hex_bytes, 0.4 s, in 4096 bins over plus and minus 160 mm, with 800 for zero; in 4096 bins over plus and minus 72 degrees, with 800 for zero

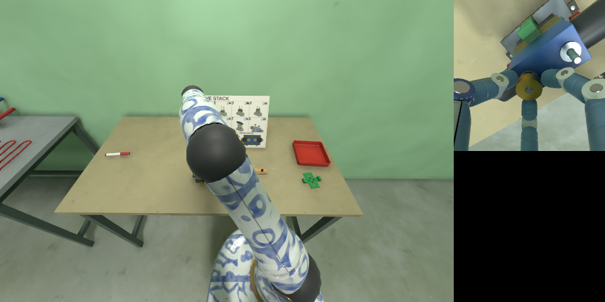R -111 526 480, -1 100 0, 36 0 -93, 29, tips 0 -22 147, 20 11 146, -20 12 147. Base. Head 0 48. Camera 732, 0 74 67, 100 0 0

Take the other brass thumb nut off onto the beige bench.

8018058018017FC807ECD8008247F47B17D67F681D7E57E8800800800800800
